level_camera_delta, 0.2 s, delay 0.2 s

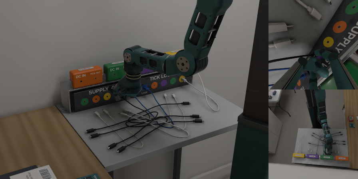R -49 697 1416, -33 74 58, -37 -67 65, 21, tips 0 30 106, 12 7 153, -11 7 153. Base. Camera 1563, 0 43 90, 100 0 0

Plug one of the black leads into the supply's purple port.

R494500510500500500485t500500500i485491491m514492492 B500500500
